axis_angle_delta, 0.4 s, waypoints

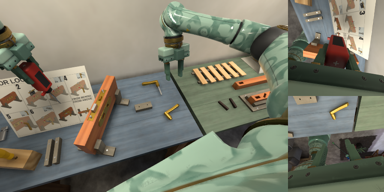R 402 -330 287, -37 4 -93, -7 -100 -1, 48. L 568 152 359, 1 -2 -100, 82 -57 1, 42. Base. Camera 106 -34 673, 53 -28 -80, -46 -89 0

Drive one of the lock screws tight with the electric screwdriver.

right position: 0.0 0.0 0.0
left position: 1.1 -12.8 3.3; rotation: -0.17 -0.28 -0.95 1.6; gripper: 3.2
base: 0.0 0.0 0.0
